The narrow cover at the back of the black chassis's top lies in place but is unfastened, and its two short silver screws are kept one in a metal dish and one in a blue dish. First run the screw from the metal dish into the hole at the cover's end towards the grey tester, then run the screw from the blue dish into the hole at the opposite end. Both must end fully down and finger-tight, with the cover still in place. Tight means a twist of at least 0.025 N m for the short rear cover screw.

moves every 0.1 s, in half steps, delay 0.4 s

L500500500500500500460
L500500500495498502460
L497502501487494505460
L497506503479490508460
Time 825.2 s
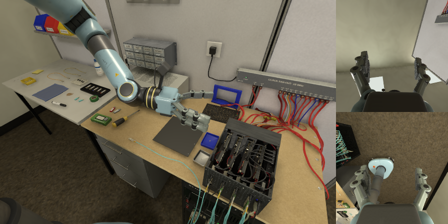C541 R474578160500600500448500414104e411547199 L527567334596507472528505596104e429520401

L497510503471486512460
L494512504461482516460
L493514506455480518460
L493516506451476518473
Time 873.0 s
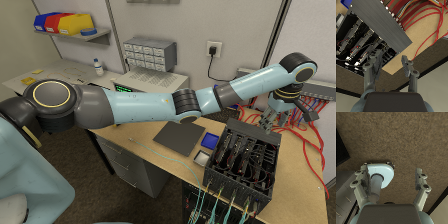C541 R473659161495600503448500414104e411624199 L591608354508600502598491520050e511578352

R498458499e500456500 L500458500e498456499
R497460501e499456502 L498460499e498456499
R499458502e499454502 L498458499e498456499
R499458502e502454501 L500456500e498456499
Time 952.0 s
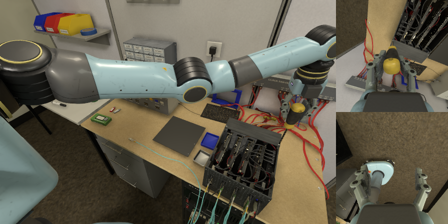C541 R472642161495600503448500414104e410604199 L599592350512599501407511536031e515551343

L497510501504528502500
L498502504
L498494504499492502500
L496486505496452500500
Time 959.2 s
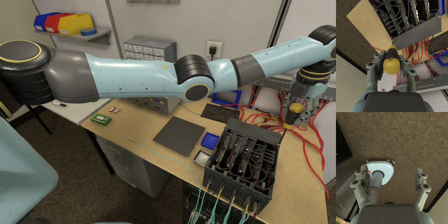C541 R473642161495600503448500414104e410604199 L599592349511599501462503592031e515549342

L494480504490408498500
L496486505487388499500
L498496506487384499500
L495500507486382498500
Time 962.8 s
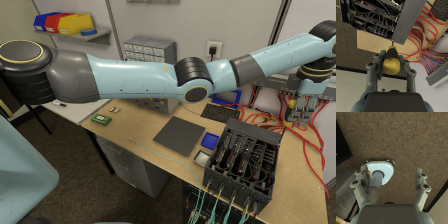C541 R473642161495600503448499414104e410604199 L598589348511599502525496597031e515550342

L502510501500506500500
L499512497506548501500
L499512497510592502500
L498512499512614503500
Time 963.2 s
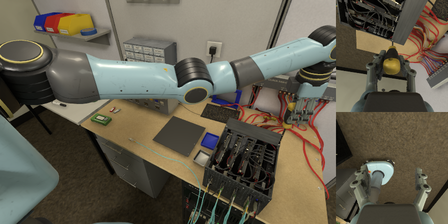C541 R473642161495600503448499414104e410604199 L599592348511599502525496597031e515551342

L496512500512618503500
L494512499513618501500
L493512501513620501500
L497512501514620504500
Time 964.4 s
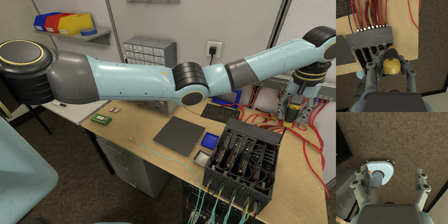C541 R472642161495600503448500414104e410604199 L596592349511599502564494423031e513554344

L507512505514620504500
L505512504514618502500
L506512502514618502500
L506512502514620502500
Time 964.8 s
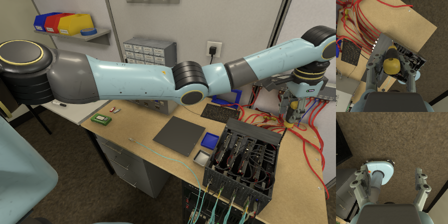C541 R472642161495600503448500414104e410604199 L597592350511599501482503402031e513554345

L506512501514620502500
L507512499514618502500
L506512496514618502500
L506512496514620502500
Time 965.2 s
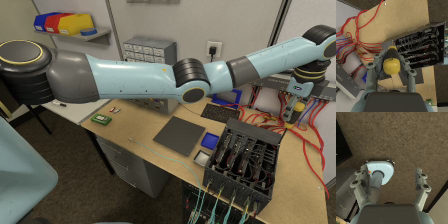C541 R472642161495600503448500414104e410604199 L598592351511599501413510451031e514552344

L505512493514620502500
L503512493514618502500
L504512495512610503500
L503512497507570503500
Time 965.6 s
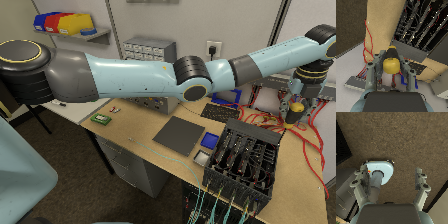C541 R472642161495600503448500414104e410604199 L599592350511599502407510536031e515550343

L503512499504528502500
L500512500500506500500
hold
hold
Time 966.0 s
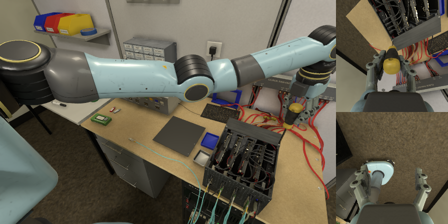C541 R472642161495600503448500414104e410604199 L599592349511599502462503592031e515549342

L500502500
L498494499500492500500
L498486504494452499500
L496480505490408498500
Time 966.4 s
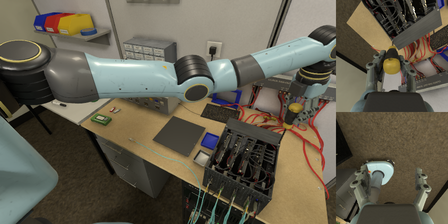C541 R472642161495600503448500414104e410604199 L599592349511599502467502594031e515549342

L494484508486388498500
L495494507486384498500
L495500507486382498500
L495500502487382499500
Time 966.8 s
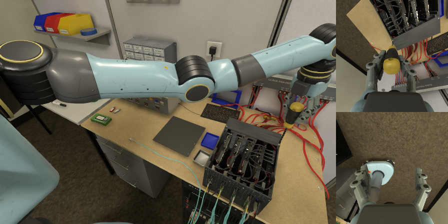C541 R473642161495600503448499414104e410604199 L599591349511599502445504584031e515549342

L493500501487384499500
L494500499487384499500
L491500501486382498500
L492498499486382498500
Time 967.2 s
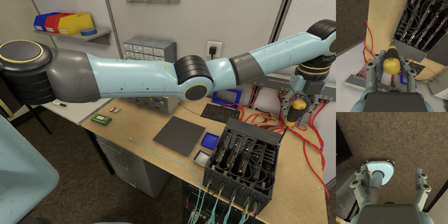C541 R473642161495600503448499414104e410604199 L598589351511599502401511512031e515550343

L492500499486384498500
L493498497486384498500
L495500496486382498500
L495498496486382498500
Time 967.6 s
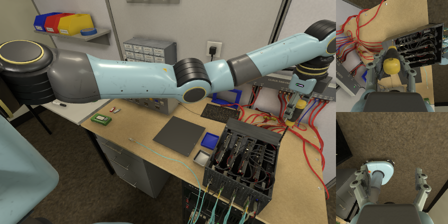C541 R473642161495600503448499414104e410604199 L597590351511599502428509432031e514552344

L496498494486382498500
L501498492487382499500
L501500492487382499500
L502498494486384498500
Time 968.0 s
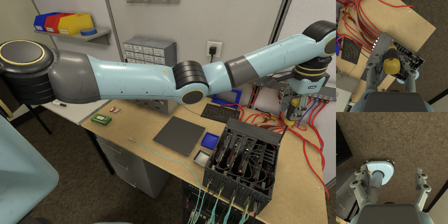C541 R473642161495600503448499414104e410604199 L596590350511599502506501400031e513554345

L502498496486384496500
L502498496486382496500
L505498498486382498500
L505498498486382498500
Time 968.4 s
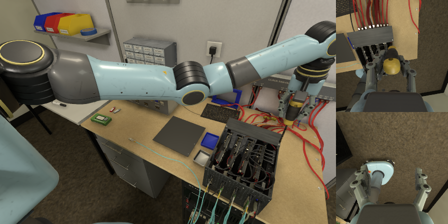C541 R473642161495600503448499414104e410604199 L596590348510599502580493441031e514554344

L507496499487382499500
L504498500488382497500
L504496500488384497500
L505498504488392497500
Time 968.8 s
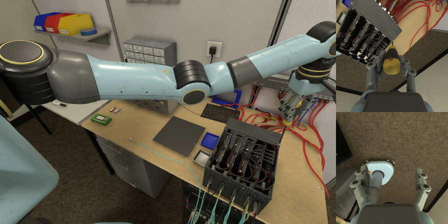C541 R473642161495600503448499414104e410604199 L597590348510599501597490524031e514553344

L503498503492430499500
hold
L500498500500496500500
hold
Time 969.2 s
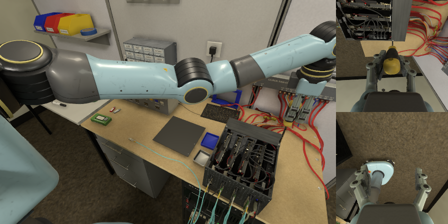C541 R473642161495600503448499414104e410604199 L598590348511599502553493584031e515551342

hold
L498504499
L497508501
L497510501
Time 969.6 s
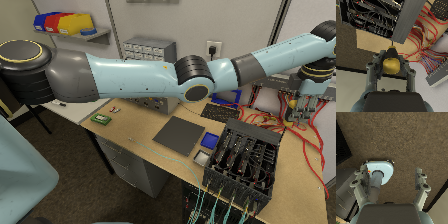C541 R473642161495600503448499414104e410604199 L599590348510599502524496597031e515549342

L500510500
L502514501
L502514501500508500500
L498516499504548500500
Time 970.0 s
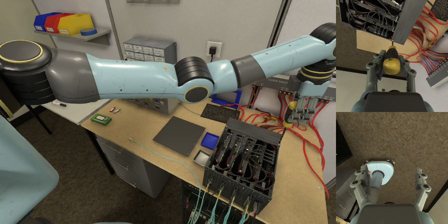C541 R473642161495600503448499414104e410604199 L599591348510599502525495597031e515550342

L499516497510590502500
L498516499512614503500
L496516498514618504500
L493516501513618501500
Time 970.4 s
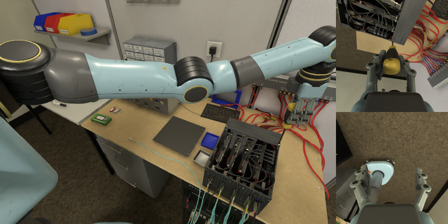C541 R472642161495600503448500414104e410604199 L599592348511599502530495595031e515550342

L493516501513618501500
L496516505512620503500
L497516503514620504500
L498516504514620504500
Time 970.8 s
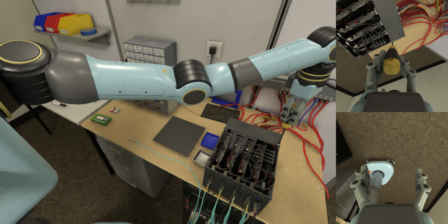C541 R472642161495600503448500414104e410604199 L598592348511599502590489542031e514552342

L498516504514618504500
L500516504514618504500
L499516506514620504500
L502516505514620504500
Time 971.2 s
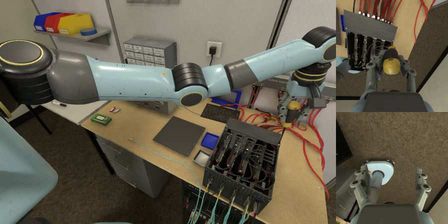C541 R472642161495600503448500414104e410604199 L596592348511599502590490457031e513555345

L502514505514618504500
L504514506514618504500
L507514505513620505500
L506514502514620504500
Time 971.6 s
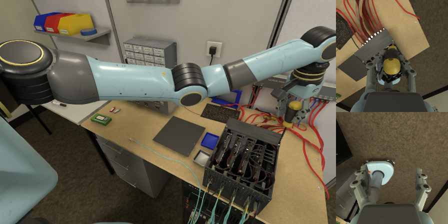C541 R472642161495600503448500414104e410604199 L596592350512599502525499403031e513555345

L506514501514618504500
L504514500514618504500
L504514500514620504500
L504514500514620504500
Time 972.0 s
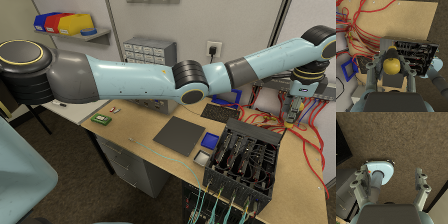C541 R472642161495600503448500414104e410604199 L597592351511599502442508419031e513554345

L506514496516618504500
L504514495516618504500
L505514493516618504500
L502516496514618504500
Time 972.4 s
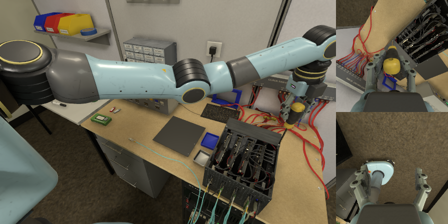C541 R472642161495600503448500414104e410604199 L598592351512599502401512493031e514552344

L500516496514612504500
L500516500507572503500
hold
hold
